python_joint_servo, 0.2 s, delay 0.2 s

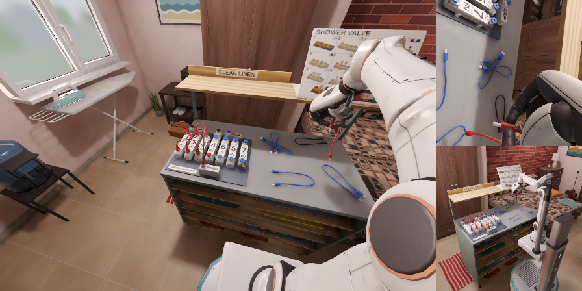R joints 13 -3 93 -19 66 -90, 598 -161 1195, 15 -63 -77, 70 62 -37, 0, tips 24 52 154, 27 79 156, 9 64 89, -14 61 80, -31 59 72. Torso joints 470. Base. Head 14 43. Camera 21 175 1541, 71 17 -69, 23 -97 0
arm.servo_j([0.219, -0.054, 1.621, -0.323, 1.155, -1.563])
arm.gripper.move(0.000)
arm.move_thumb(0.024, 0.052, 0.154)
arm.move_index(0.027, 0.079, 0.156)
arm.move_middle(0.009, 0.064, 0.089)
arm.move_ring(-0.014, 0.061, 0.080)
arm.move_little(-0.031, 0.059, 0.072)
torso.move(0.470)
base.move(0.000, 0.000, 0.000)
head.move(0.236, 0.757)

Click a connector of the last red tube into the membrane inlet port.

arm.servo_j([0.219, -0.055, 1.623, -0.323, 1.153, -1.563])
arm.move_thumb(0.029, 0.077, 0.141)
arm.move_index(0.031, 0.056, 0.141)
arm.move_middle(0.009, 0.064, 0.090)
arm.move_ring(-0.014, 0.061, 0.079)
arm.move_little(-0.030, 0.059, 0.073)
